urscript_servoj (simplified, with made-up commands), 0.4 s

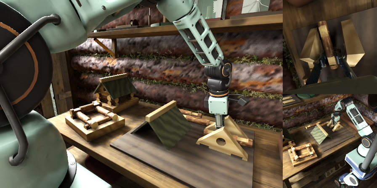R joints -1 59 -21 81 24 32 59, 649 -163 42, 19 -13 -97, -98 -7 -18, 33. Torso joints 404. Base. Camera 3 -214 391, 78 55 -29, 57 -82 -1
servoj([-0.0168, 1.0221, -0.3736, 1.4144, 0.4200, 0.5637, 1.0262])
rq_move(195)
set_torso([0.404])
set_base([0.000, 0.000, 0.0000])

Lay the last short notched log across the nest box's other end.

servoj([-0.0741, 0.9315, -0.4085, 1.4513, 0.3955, 0.6318, 1.0589])
rq_move(255)
set_base([0.000, 0.000, 0.0004])
